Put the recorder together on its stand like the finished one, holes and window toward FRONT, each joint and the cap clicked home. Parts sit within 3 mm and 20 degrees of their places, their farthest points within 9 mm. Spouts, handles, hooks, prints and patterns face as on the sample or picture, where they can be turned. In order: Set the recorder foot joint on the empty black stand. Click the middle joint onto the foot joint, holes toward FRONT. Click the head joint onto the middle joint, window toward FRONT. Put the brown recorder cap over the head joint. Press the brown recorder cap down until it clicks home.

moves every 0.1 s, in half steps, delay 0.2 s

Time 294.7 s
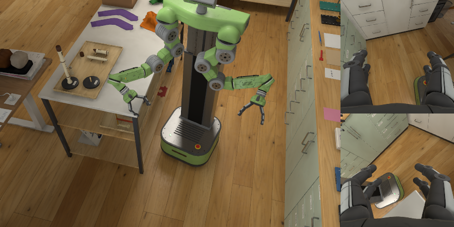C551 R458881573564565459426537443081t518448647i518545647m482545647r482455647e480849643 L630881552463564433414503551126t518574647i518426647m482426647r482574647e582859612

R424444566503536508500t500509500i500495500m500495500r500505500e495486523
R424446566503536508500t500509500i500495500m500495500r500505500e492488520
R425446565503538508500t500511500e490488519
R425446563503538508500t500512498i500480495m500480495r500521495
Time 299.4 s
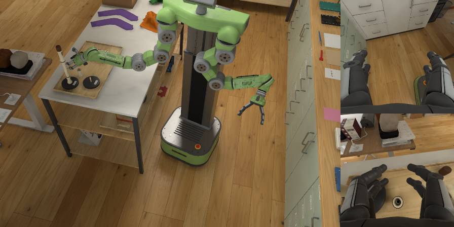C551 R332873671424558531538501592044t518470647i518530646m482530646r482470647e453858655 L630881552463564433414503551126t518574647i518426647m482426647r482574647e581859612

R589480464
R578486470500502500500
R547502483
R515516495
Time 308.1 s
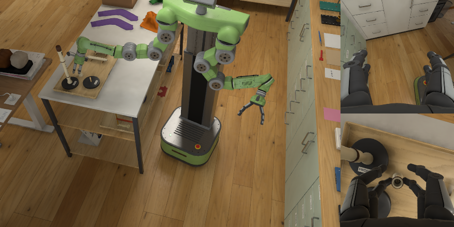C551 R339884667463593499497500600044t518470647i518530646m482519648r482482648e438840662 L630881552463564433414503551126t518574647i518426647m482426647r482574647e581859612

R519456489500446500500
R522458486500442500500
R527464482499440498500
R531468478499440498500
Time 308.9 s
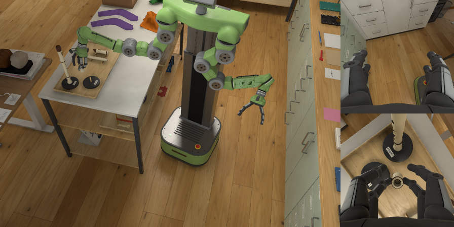C551 R348870659472593474429499571044t518470647i518530646m482519648r482482648e439834665 L630881552463564433414503551126t518574647i518426647m482426647r482574647e581859612

R537480472499440498500
R539482471499438498500
R538484469500438500500
R536488470500440500500
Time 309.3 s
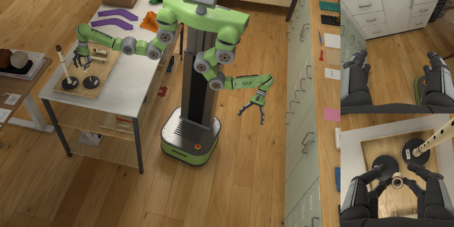C551 R356866653486593465406499534044t518470647i518530646m482519648r482482648e438831665 L630881552463564433414503551126t518574647i518426647m482426647r482574647e581859612

R533492473501440497500
R529496475501440497500
R524502479500442500500
R521508482500446500500
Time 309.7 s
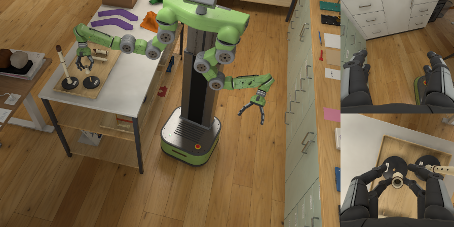C551 R363864647503593464400499491044t518470647i518530646m482519648r482482648e436826664 L630881552463564433414503551126t518574647i518426647m482426647r482574647e581859612

R515512488500456500500
R511516494502470499500
R506514498500484500500
R504508501
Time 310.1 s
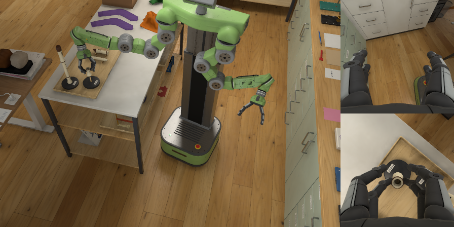C551 R367866644515593467410499456044t518470647i518530646m482519648r482482648e434822661 L630881552463564433414503551126t518574647i518426647m482426647r482574647e581859612

R503502501500500500500
hold
hold
hold
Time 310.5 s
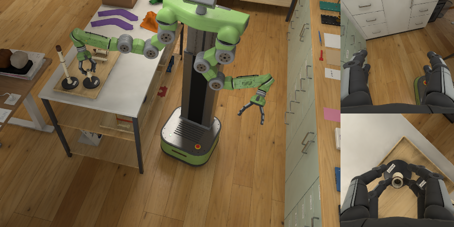C551 R367868644517593468412500452044t518470647i518530646m482519648r482482648e433823660 L630881552463564433414503551126t518574647i518426647m482426647r482574647e581859612

hold
R502502499499500498500
R503508497501502496500
R503518497
R504528499
R504534499e502518499
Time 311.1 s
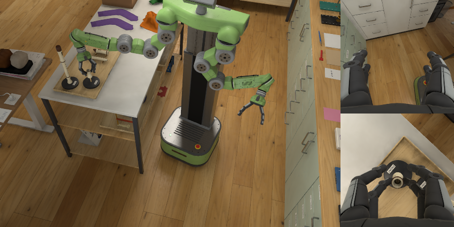C551 R367869643519593468412501453044t518470647i518530646m482519648r482482648e432823660 L630881552463564433414503551126t518574647i518426647m482426647r482574647e581859612

R502534499e502514499
R503532501e502514499
R503530501e503518501
R503520501e500514500
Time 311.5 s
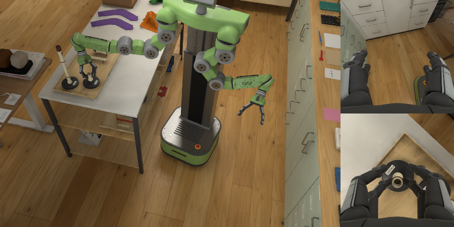C551 R367877643519593468412502453044t518470647i518530646m482519648r482482648e432826660 L630881552463564433414503551126t518574647i518426647m482426647r482574647e581859612

R503510501e500510500
R503502501
hold
hold
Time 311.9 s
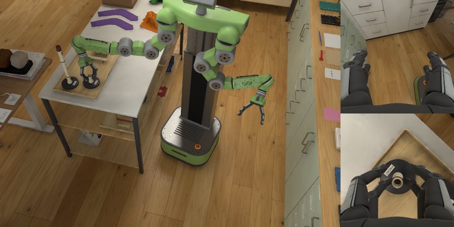C551 R367881643519593468412502453044t518470647i518530646m482519648r482482648e433829660 L630881552463564433414503551126t518574647i518426647m482426647r482574647e582859612

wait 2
Rm500489497r500511497
Rm500499500r500501500
Rt500499500i500501500m500501500r500499500
Rt500498500i500502500m500502500r500499500
Rt500497500i500503500r500498499
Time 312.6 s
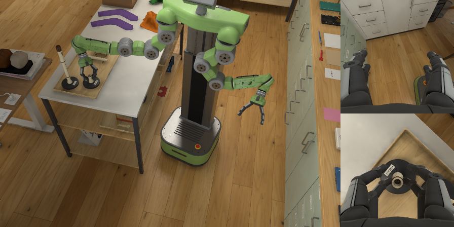C551 R368881643519593468412502453044t518470647i518530646m482520648r482481649e433829660 L630881552463564433414503551126t518574647i518426647m482426647r482574647e581859612

Rt500496500i500504500m500502499r500497499
Rt500494500i500506500m500509499r500491499
Rt500497500i500504500m500512499r500488499
Rt500501500i500501500
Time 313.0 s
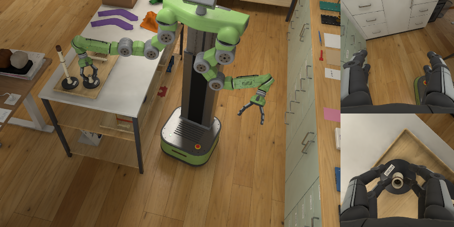C551 R368881643519593468412502453051t518467647i518533646m482522648r482478648e433829660 L630881552463564433414503551126t518574647i518426647m482426647r482574647e581859612

Rt500503500i500498500
Rt500503500i500496500m500502499
Ri500497500
hold
Rr500501500
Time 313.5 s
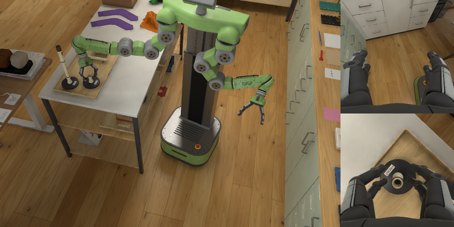C551 R368881643519593468412502453051t518467647i518534647m482533647r482467647e433829660 L630881552463564433414503551126t518574647i518426647m482426647r482574647e582859612

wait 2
R499488504500502500500
R499476509499508498500
R496466512502526493500
R495464517502544487500
R497466520503556484500e500472517
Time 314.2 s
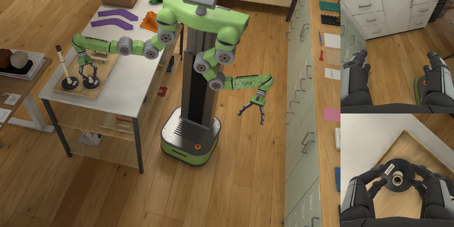C551 R367878644518593467410503457050t518467647i518533647m482533646r482468647e432827661 L630881552463564433414503551126t518574647i518426647m482426647r482574647e582859612

R500474523502560482500e505488520
R503484531502560482500e509498520
R503490539503560484500e513504523
R504494547503560484500e514506527
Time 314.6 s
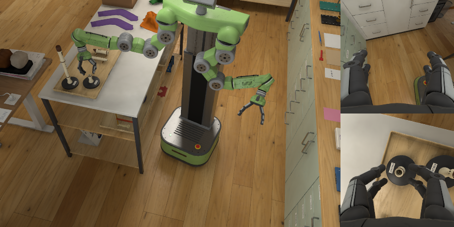C551 R366872648515591462401515496050t518467647i518533647m482533646r482468647e433822664 L630881552463564433414503551126t518574647i518426647m482426647r482574647e581859612

R507496555502560482500e516506528
R510498562502560482500e515506531
R510502571502560482500e518510532
R512504576503558484500
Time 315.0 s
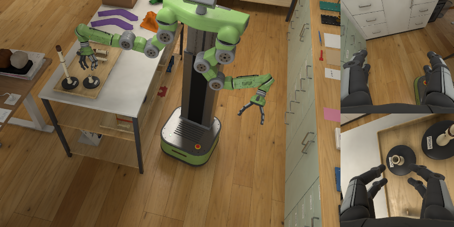C551 R366871659509591459412526539050t518467647i518533647m482533646r482468647e435823669 L630881552463564433414503551126t518574647i518426647m482426647r482574647e581859612

R514506580503556484500
R513508584503556484500e515504537
R515508588503556484500e512512538 Le500500500
R515510590503554484500e512508538
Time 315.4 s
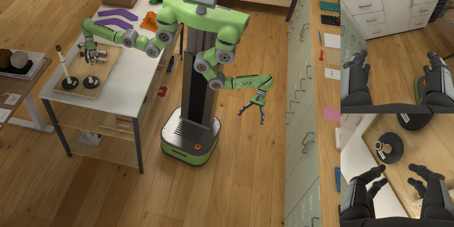C551 R368872675502591458439535572050t518467647i518533647m482533646r482468647e439824676 L630881552463564433414503551126t518574647i518426647m482426647r482574647e581859612

R513510591503554484500e512500538
R515514588503554484500e509498537
R514514586503554486500e508500535
R512516576505556485500
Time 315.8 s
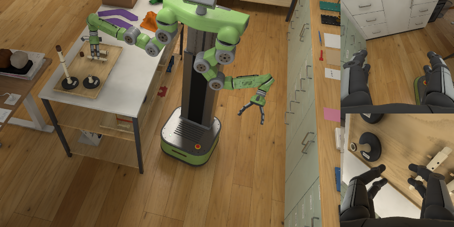C551 R370875694496591459477539589050t518467647i518533647m482533646r482468647e442825685 L630881552463564433414503551126t518574647i518426647m482426647r482574647e581859612

R512518564505552485500
R508518542502540489500
R505518520502526493500
R502512506
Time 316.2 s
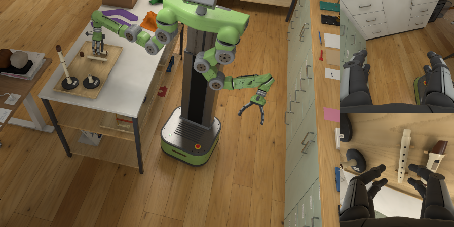C551 R373879709491593464516537591050t518467647i518533647m482533646r482468647e444825691 L630881552463564433414503551126t518574647i518426647m482426647r482574647e582859612

R502506499
hold
R501498497500500500500
hold
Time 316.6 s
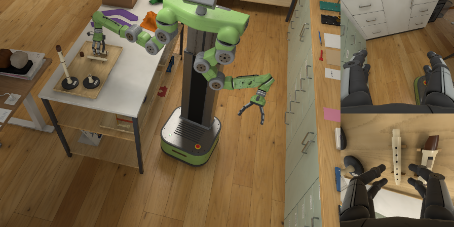C551 R373882711491593465524536590050t518467647i518533647m482533646r482468647e444826692 L630881552463564433414503551126t518574647i518426647m482426647r482574647e582859612

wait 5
R501500497
hold
hold
hold
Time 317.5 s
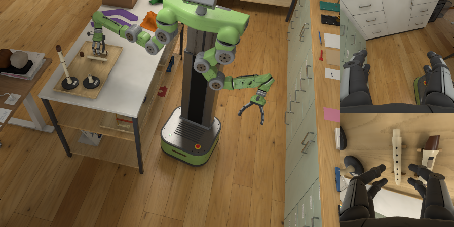C551 R373882711491593465524536590050t518467647i518533647m482533646r482468647e444826692 L630881552463564433414503551126t518574647i518426647m482426647r482574647e582859612

R499504498t500505500i500495500m500495500r500505500
R497512497
R497524492t500505500i500495500
R496536489t500505499i500494499m500494499r500507498
R497540486t500513496i500482495m500482495r500519494
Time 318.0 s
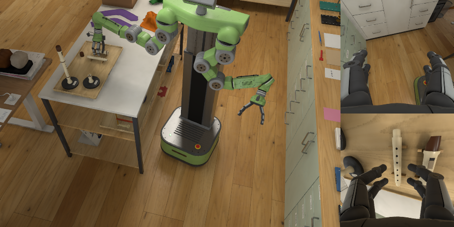C551 R372883710491593465524536590043t518471647i518530647m482530646r482471647e444826692 L630881552463564433414503551126t518574647i518426647m482426647r482574647e582859612

R497536486501500502500t500499500i500499500m500499500r500499500
R500524489t500496501i500504501r500495501
R502514493r500490503
hold
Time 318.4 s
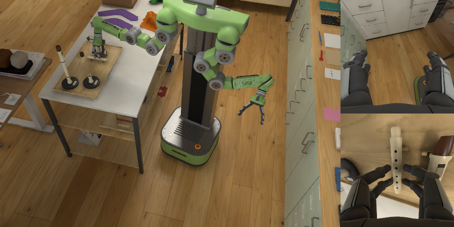C551 R371891708491593465524536590022t518480645i518518644m482518644r482483644e443831691 L630881552463564433414503551126t518574647i518426647m482426647r482574647e582859612

hold
hold
hold
hold
Rt500506500i500495500m500495500r500506500
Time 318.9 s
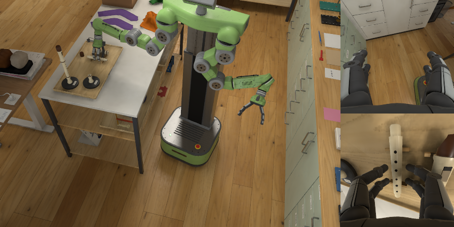C551 R371893707490593465524536590038t518473647i518527646m482526646r482473647e444832690 L630881552463564433414503551126t518574647i518426647m482426647r482574647e582859612

Rt500511500i500489500m500490500r500512500
Rt500512500i500489500m500489500r500512500
Rt500505498i500493498m500493498r500508497
Rt500520490i500472486m500472486r500529485
Rt500535478i500454467m500454467r500547465
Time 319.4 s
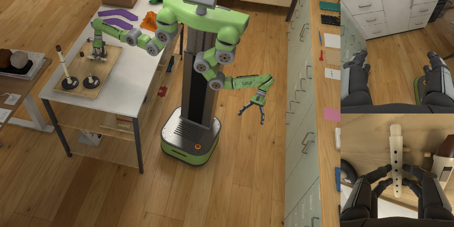C551 R371893707490593465524536590020t518482647i518518647m482518646r482483647e444832690 L630881552463564433414503551126t518574647i518426647m482426647r482574647e582859612

Rt500542469i500447452m500447453r500554451
Ri500448453m500448454
Ri500448454m500448455
hold
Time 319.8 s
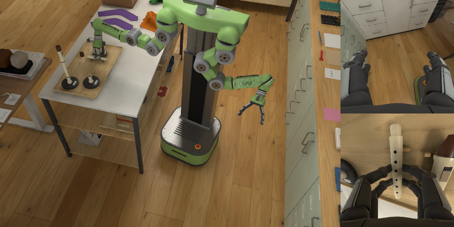C551 R371893707490593465524536590014t518485645i518515644m482515644r482485645e444832690 L630881552463564433414503551126t518574647i518426647m482426647r482574647e581859612

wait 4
R502488499501500502500
R501476497502502506500
R501458485509504520500
R504446469515506537500
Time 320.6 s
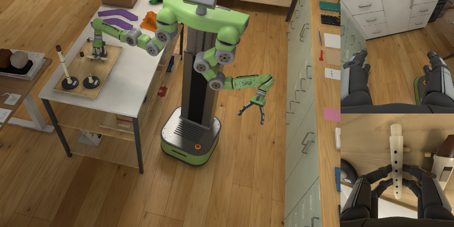C551 R371892707490593465524536590014t518485644i518516644m482515644r482486645e444832690 L630881552463564433414503551126t518574647i518426647m482426647r482574647e582859612

R505440447519506546500
R503440431520506550500
R501444419520506550500
R498448411520506550500
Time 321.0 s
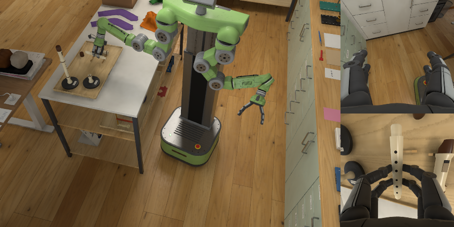C551 R370882702468591475520532593014t518485644i518516644m482515644r482486645e457839681 L630881552463564433414504551126t518574647i518426647m482426647r482574647e581859612

R497450408520506550500
R497452403520508550500
R499456403520508550500
R499462403520506550500
